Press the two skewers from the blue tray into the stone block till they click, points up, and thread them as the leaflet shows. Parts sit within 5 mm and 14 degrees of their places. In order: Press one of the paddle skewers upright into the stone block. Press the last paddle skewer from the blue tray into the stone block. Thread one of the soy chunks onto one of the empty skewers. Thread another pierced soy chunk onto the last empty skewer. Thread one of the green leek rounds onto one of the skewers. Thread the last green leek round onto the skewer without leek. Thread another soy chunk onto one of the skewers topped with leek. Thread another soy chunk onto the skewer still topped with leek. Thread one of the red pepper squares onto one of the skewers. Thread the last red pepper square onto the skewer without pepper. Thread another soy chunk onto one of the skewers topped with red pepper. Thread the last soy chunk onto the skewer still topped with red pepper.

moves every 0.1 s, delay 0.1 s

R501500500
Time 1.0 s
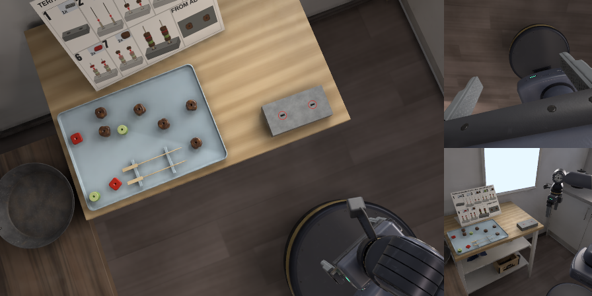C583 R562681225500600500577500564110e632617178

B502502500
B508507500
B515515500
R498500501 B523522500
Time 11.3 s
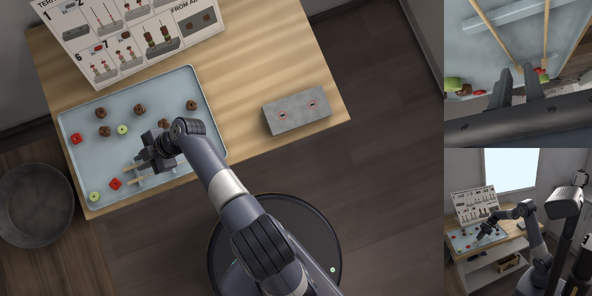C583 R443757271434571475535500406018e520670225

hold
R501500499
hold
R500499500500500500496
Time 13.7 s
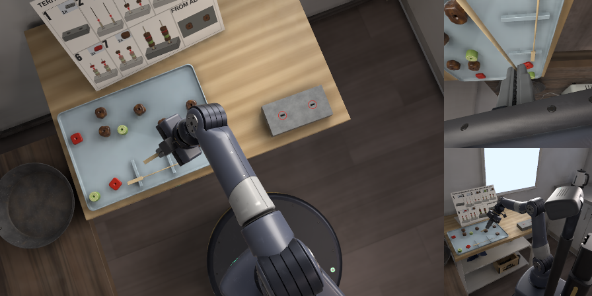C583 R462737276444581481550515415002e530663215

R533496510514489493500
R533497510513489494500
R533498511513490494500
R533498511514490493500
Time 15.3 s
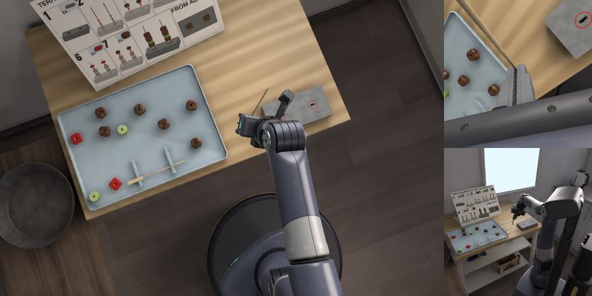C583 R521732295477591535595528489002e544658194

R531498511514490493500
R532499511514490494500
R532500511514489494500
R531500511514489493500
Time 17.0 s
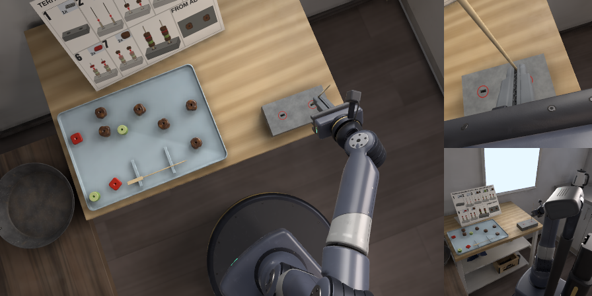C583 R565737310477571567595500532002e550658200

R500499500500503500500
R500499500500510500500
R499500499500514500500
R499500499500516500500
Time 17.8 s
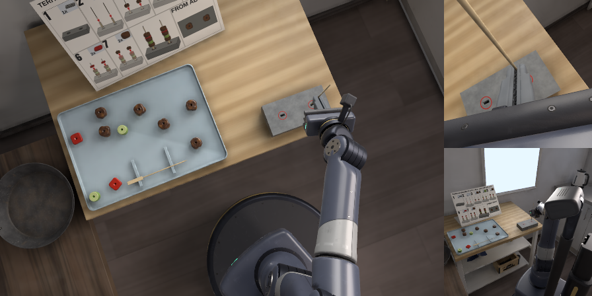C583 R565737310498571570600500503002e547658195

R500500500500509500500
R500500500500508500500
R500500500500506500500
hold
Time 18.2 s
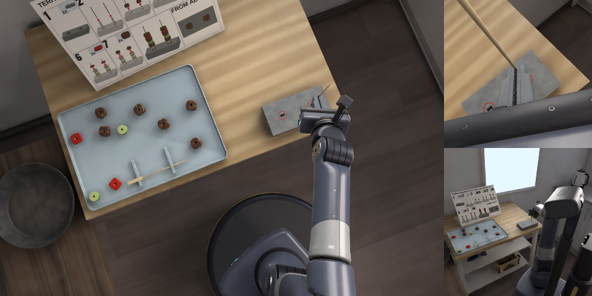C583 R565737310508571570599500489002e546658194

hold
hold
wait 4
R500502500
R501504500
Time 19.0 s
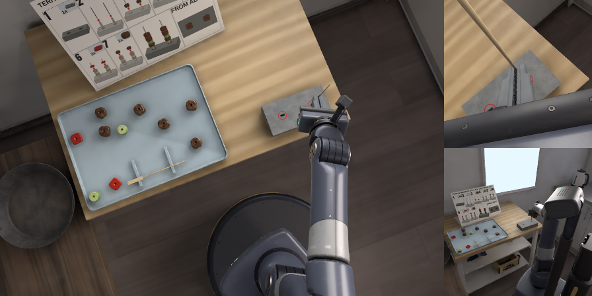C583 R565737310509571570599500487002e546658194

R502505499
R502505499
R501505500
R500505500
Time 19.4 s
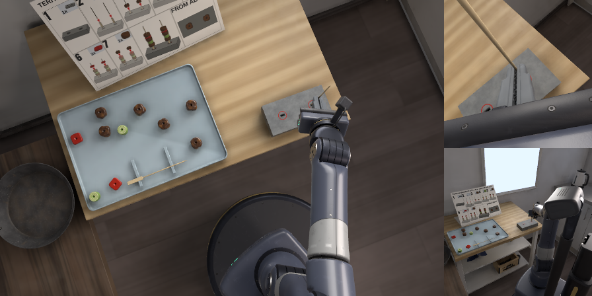C583 R566739309509571570599500487002e546658195

R500505500
R500505500
R500506500
R500507500
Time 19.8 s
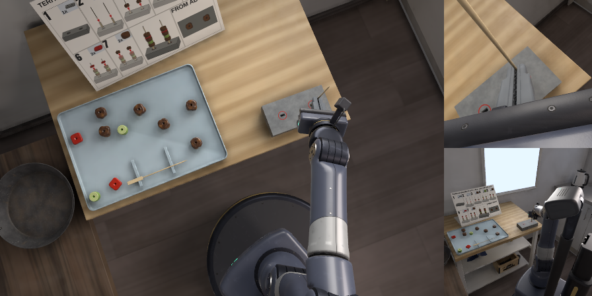C583 R566741310509571570599500487002e547658196

R500506500
R500505500
R500505500
R500505500
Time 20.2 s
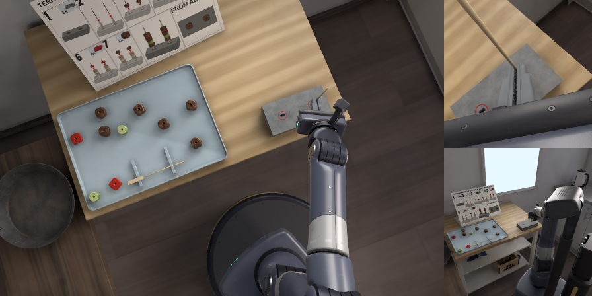C583 R566744309509571570599500487002e547658198

R500505500
R500505500
R500506500
R500505500
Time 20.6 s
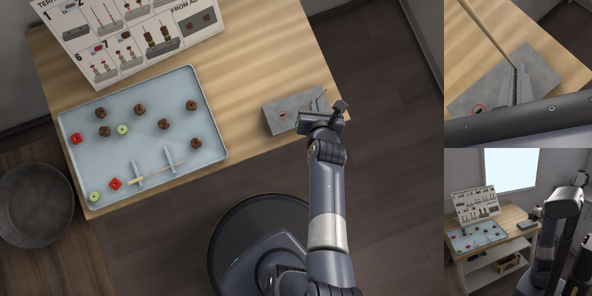C583 R566747309509571570599500487002e547658199

hold
hold
hold
R500502500500500501514
R500502500499500501511
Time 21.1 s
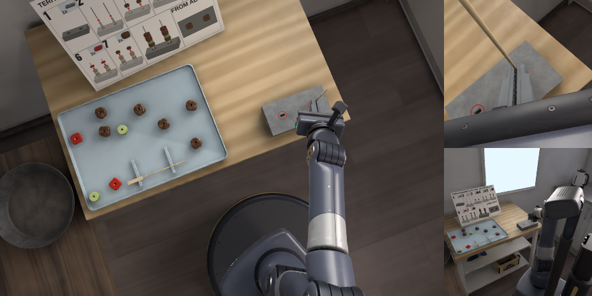C583 R566747309510570570599500487002e547658199

R500501501499500500500
hold
R500499499
R499496495
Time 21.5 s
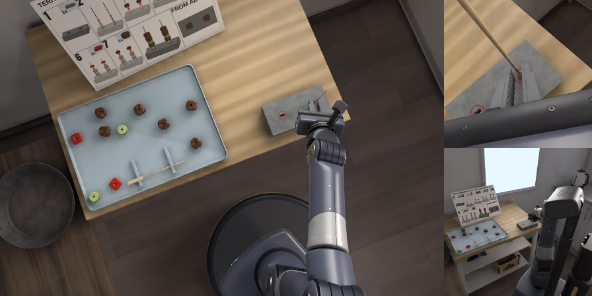C583 R566747310509571570599500487013e547658200

R498490490
R495481481
R490476474499501501500
R478479471496503504500
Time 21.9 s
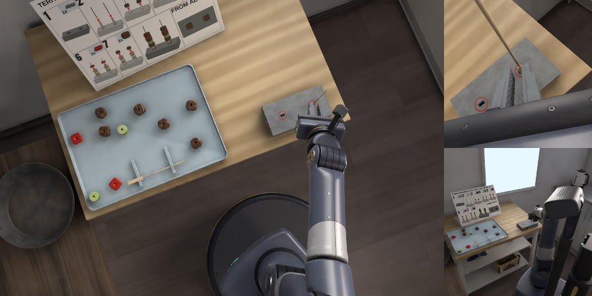C583 R565743305509571570599500487013e546657193

R467486471491505506511
R465493476488507508500
R467497482487508510500
R468501486487508510500
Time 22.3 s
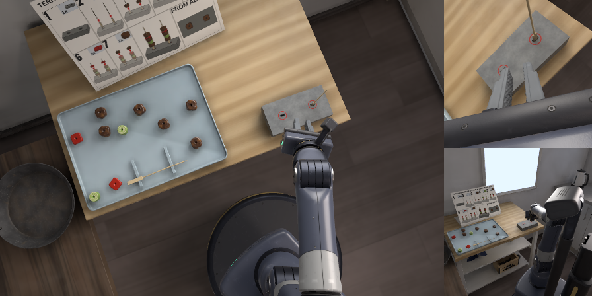C583 R552736293508579561598507479023e545657179

R467502487487508510500
R466503487486508510500
R465503487486508511500
R466504488487508511500
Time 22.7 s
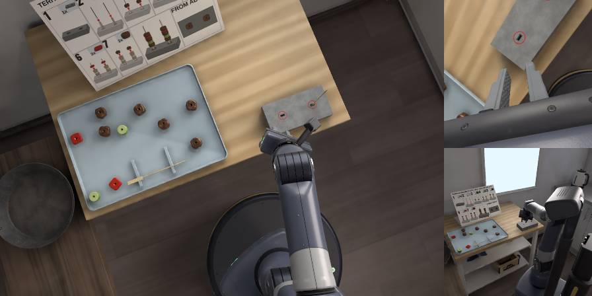C583 R538737287502590544592515465024e545657181

R465504489486509511500
R465504489486508510500
R466504489487508510500
R466504489487508511500
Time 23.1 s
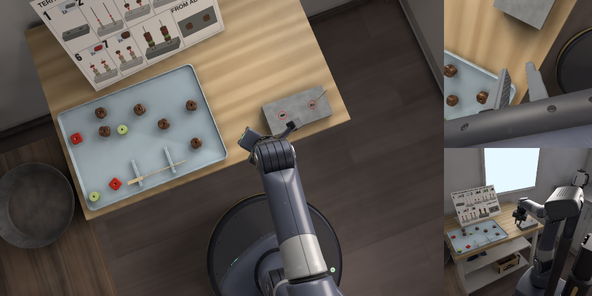C583 R523738282492596526584521450024e545657188

R466504490487508511500
R465503490486508511500
R465503489486508510500
R465503489487508510500
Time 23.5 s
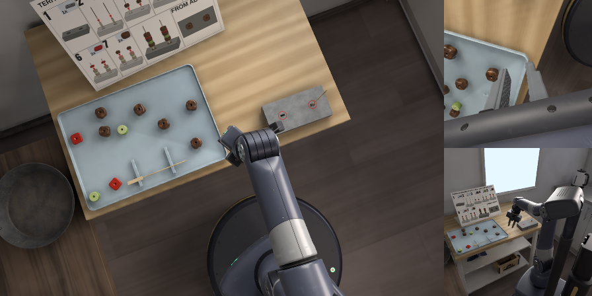C583 R507740278478597509573522435024e542658195

R466503490488508510500
R466503490487508511500
R465503490487508511500
R466502490487508510500
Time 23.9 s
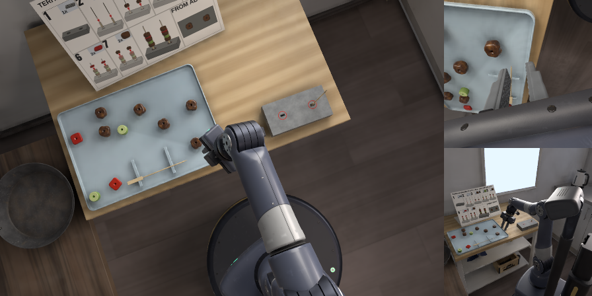C583 R492741273464593494561519423024e539659201

R466502489487509510500
R466503490487509511500
R465503490487508511500
R463504490487508510500
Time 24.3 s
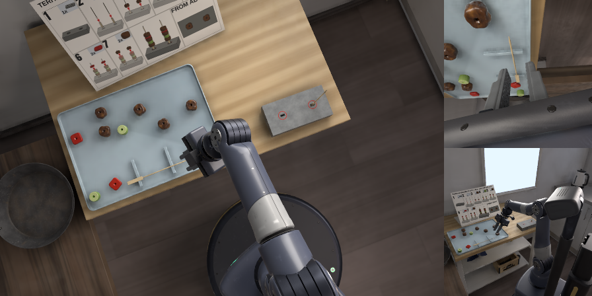C583 R476742269448584482548511413024e536660207

R460505489488508510500
R459506489491506508500
R461507489495503505500
R471506492498501502500
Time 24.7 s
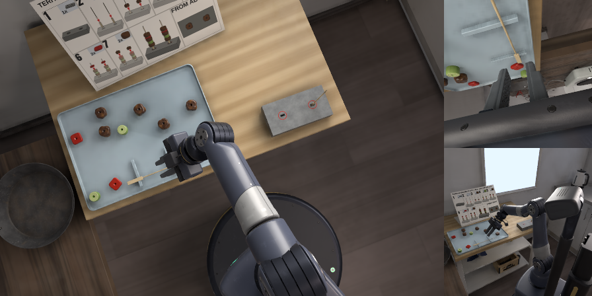C583 R459745265435572475537501407024e531662213

R483504496
R493502499
hold
hold
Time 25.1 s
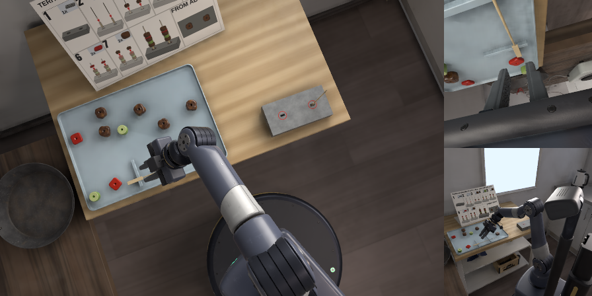C583 R450747263434571474536500407024e527664215

hold
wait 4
R499503499500500500496
R497508498500501500500
R495514497
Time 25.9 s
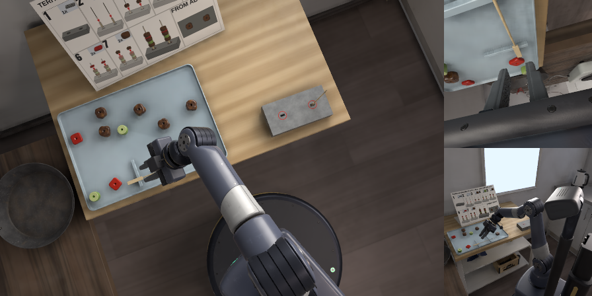C583 R450747263434571475536500407024e527664215

R494518496500501500500
R495518497
R498516499
R500513500500500500497
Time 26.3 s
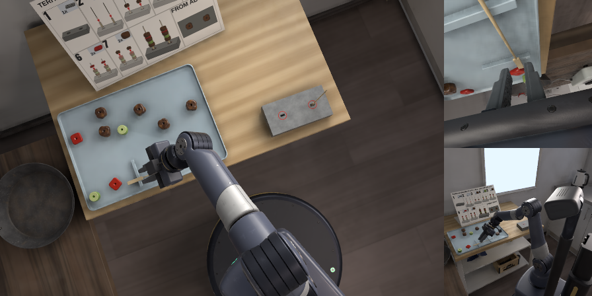C583 R447755262434571475535500406020e524665217

R501510499
hold
R501501500
hold
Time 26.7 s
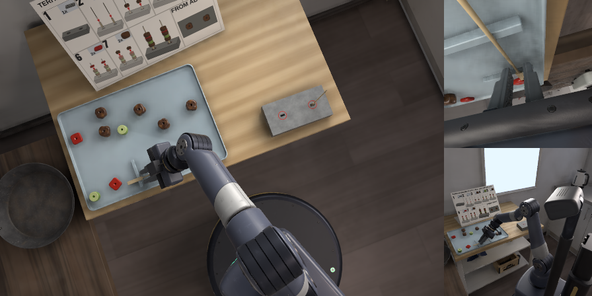C583 R447759261434571475535500406017e523667219

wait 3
R500499500500500501496
hold
R501499500500500500496
hold
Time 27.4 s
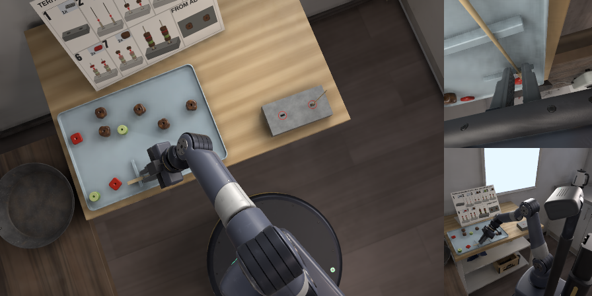C583 R447759262433570475535500406013e523667220

R501499499500500500497
hold
R500500500500500500497
hold
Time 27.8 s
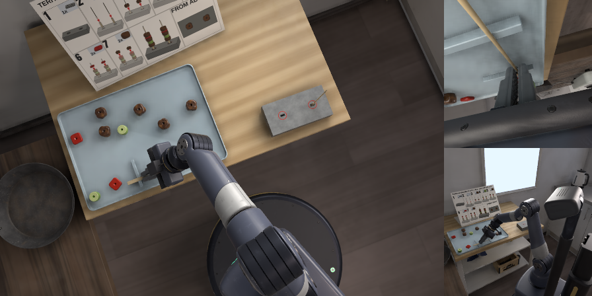C583 R447759261434570475535500406005e523666219

hold
hold
hold
R501500500500500500506
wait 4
R501493499
R501484500
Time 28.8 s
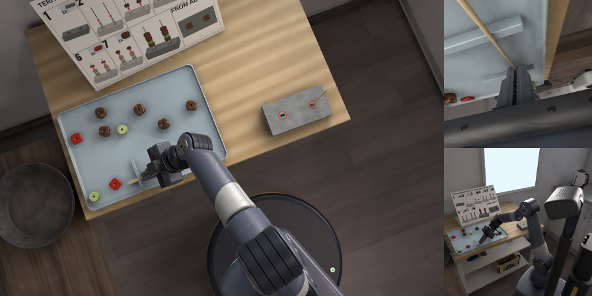C583 R447759262434570475535500406002e523667220

R503471501501500500500
R507462502502499500500
R518462506506496498500
R528469510509492495500
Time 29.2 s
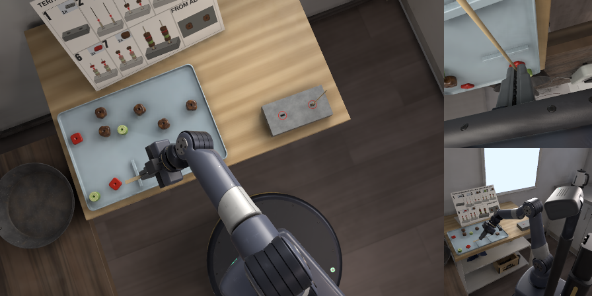C583 R448748262434571476535501406002e527664214

R530478511512490494500
R528488511514489494500
R527492511514489493500
R527493511514489493500
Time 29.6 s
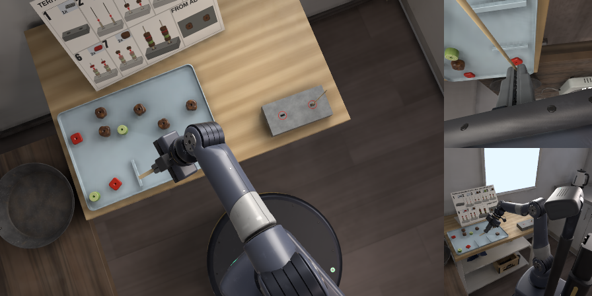C583 R460738266443580481548513413002e532661208

R526495511514489494500
R527496511514489494500
R528496511514490493500
R528496511515490493500
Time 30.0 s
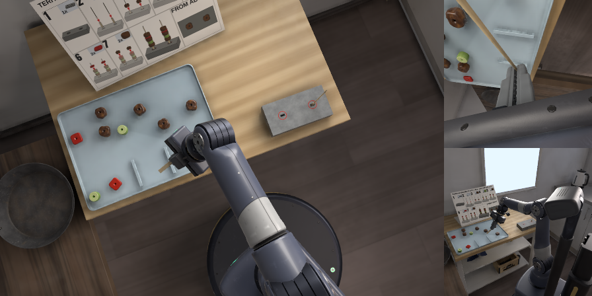C583 R471736271453587489562524425002e536660204

R527497511514489493500
R527497512514489493500
R528498512514489493500
R527498511514490494500
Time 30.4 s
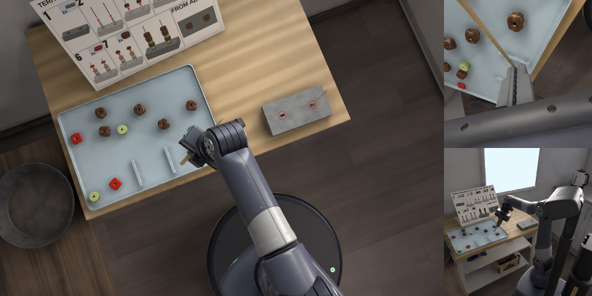C583 R483734275463593501576531443002e539658199

R527498512514490494500
R527497512514490493500
R527498513515489493500
R527498512514489494500
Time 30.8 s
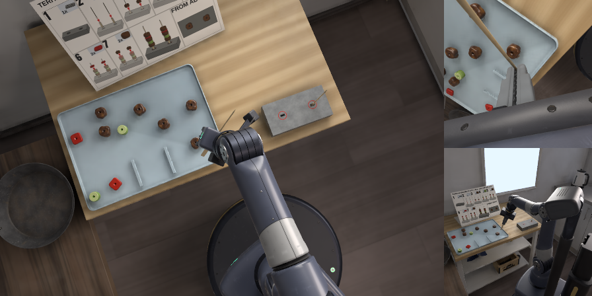C583 R497733281472594518588533466002e542658194

R527498512514489494500
R527499512515490493500
R526499512514490493500
R526499512514489493500
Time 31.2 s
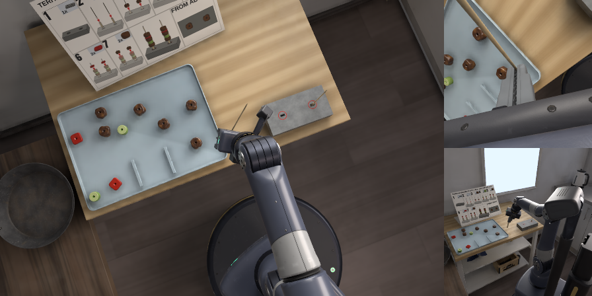C583 R508733286477591534595529488002e544657188

R526499513514489494500
R527499513515490494500
R526500512514490493500
R525501511514490493500
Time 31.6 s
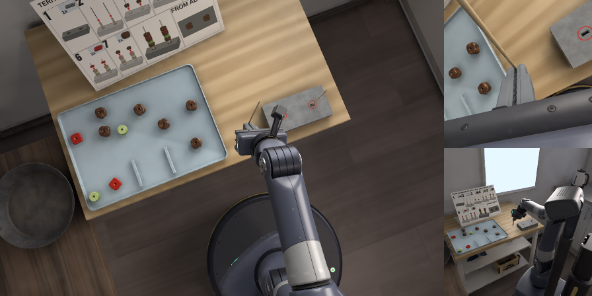C583 R520732292479584550598519509002e545657183

R527502513514489494500
R530503513514489494500
R535507515511492495500
R536510514507495496500
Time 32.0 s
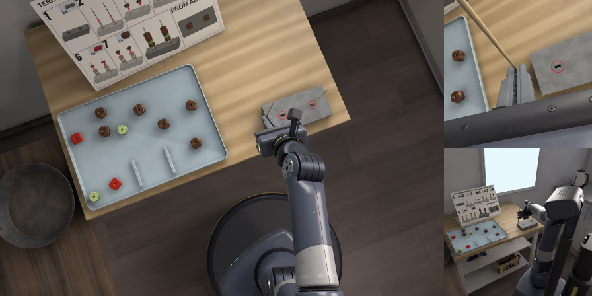C583 R531733296477576561596508526002e545657182

R528510511
R517507507
R507503503501500499500
R502501501
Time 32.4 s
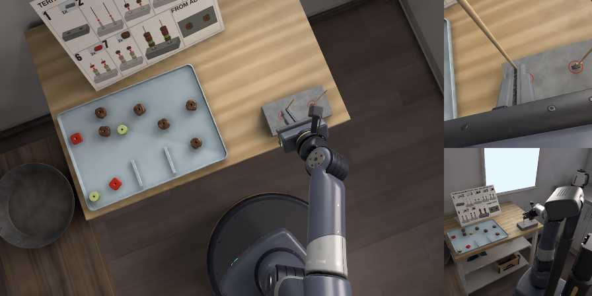C583 R545737302477571566595501533002e545657188

hold
R500500500
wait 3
R499500500
hold
hold
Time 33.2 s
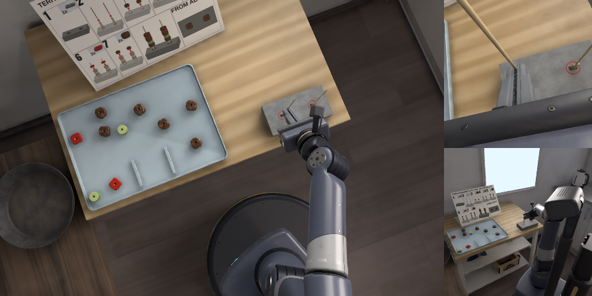C583 R545737302477571567595500533002e545657189

hold
R500501500
R500503500
R500505500500501500500
R500506500
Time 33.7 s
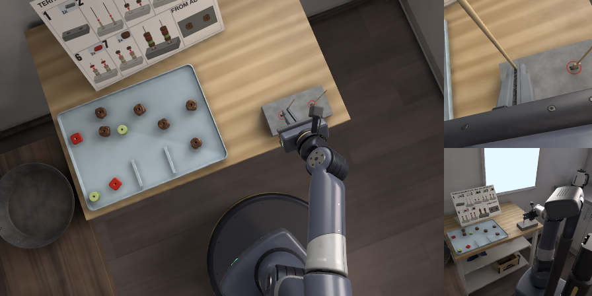C583 R545738302477571567595500532002e545657189

R500506500
R500506500
R500505500
R500505500
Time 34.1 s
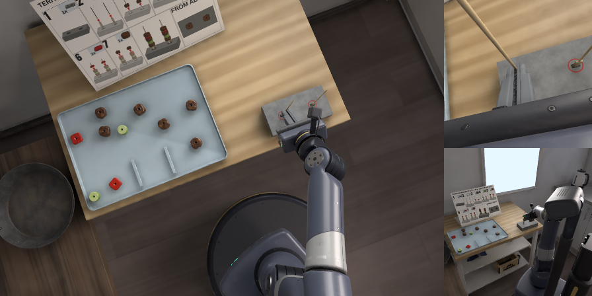C583 R545741302478571567595500532002e546657190

R500505500
R500506500
R500506500
R500506500
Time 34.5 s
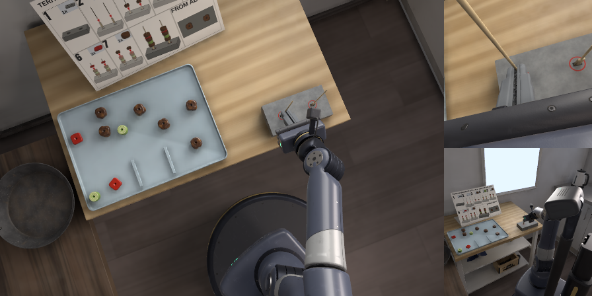C583 R545744302478571567595500532002e546657192

R500505500
R500505500
R500505500
R500505500
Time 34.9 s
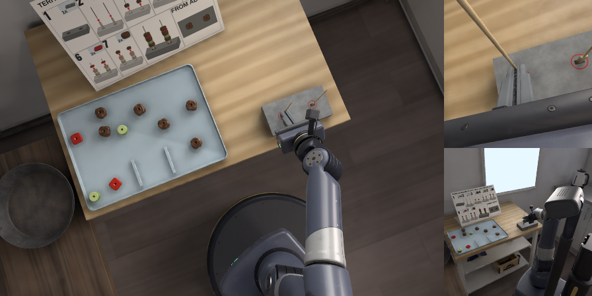C583 R545746302478571567595500532002e546658193

R500505500
R500504500
hold
hold
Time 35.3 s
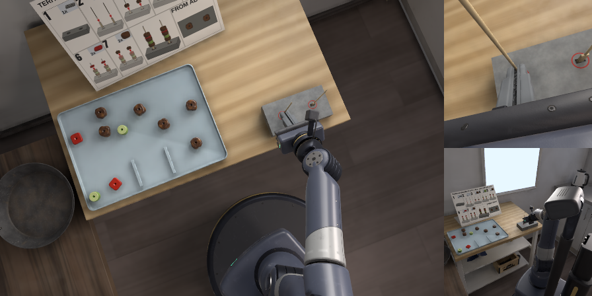C583 R545747302478570568595500532002e546658194

R500503500499500500500
R500502500499500500514
R500502500499500500511
hold
hold
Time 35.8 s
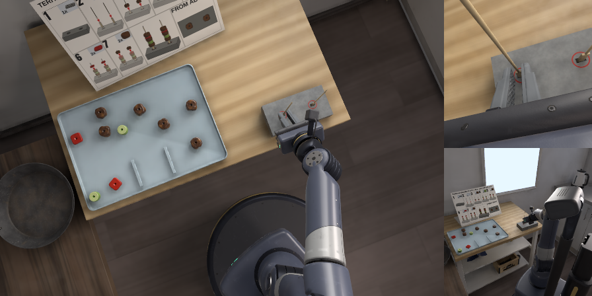C583 R545748302478571567595500532013e546658194

R500499499
R501495496
R503491491
R504483484
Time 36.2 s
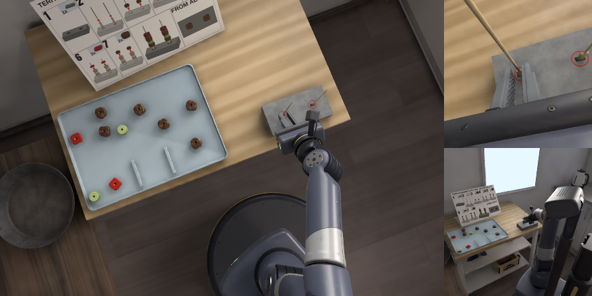C583 R545746301478571567595500532013e546658193

R501476478500500500531
R484476479499499500500
R466482484
R455490492498498499500
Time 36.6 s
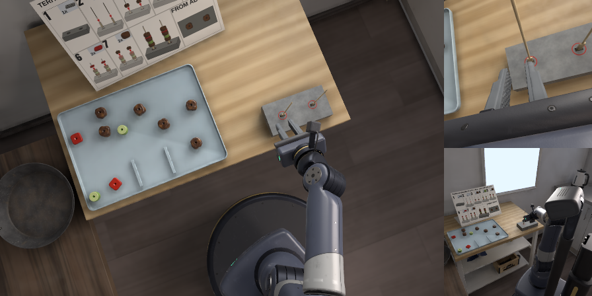C583 R541737293477571566595500532027e544657180

R450496498498498499500
R450501502498498500500
R449504504498497500500
R449506505498497499500
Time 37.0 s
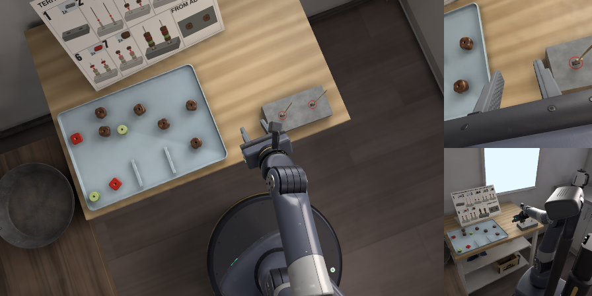C583 R519736292476574563594500535044e546658178

R450506506498497500500
R450506506498497500500
R451507506497498500500
R451507506497498500500
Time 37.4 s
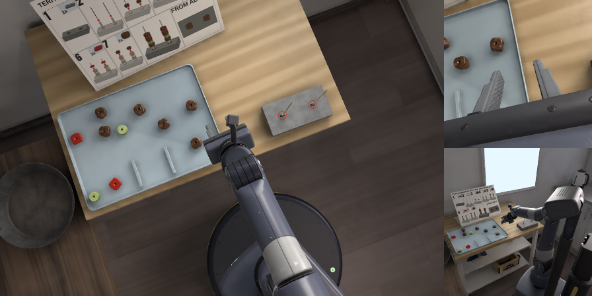C583 R497739295475576560592499539044e544657189

R450508506498497500500
R451509505498497500500
R453510505498498500500
R455510505499498500500
